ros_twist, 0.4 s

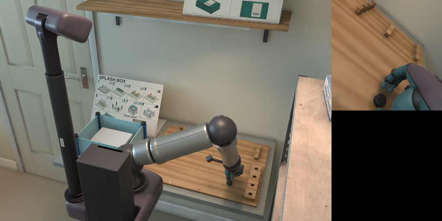R 461 -312 38, 0 0 -100, 100 -1 0, 38, tips 15 21 124, 24 73 126, 6 73 125, -10 40 66, -21 39 60. Base. Camera -816 -474 1202, 80 30 -53, 35 -94 -1

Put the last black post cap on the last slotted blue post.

twist: {linear: {x: 0.000, y: 0.000, z: -0.011}, angular: {x: 0.00, y: 0.00, z: 0.00}}
gripper: {position: 0.036}
thumb: {thumb_x: 0.000, thumb_y: 0.008, thumb_z: 0.000}
index: {index_x: 0.000, index_y: -0.009, index_z: 0.000}
middle: {middle_x: 0.000, middle_y: -0.007, middle_z: 0.001}
ring: {ring_x: 0.000, ring_y: 0.000, ring_z: 0.000}
little: {little_x: 0.000, little_y: 0.000, little_z: 0.000}
cmd_vel: {linear: {x: 0.000, y: 0.000}, angular: {z: 0.000}}
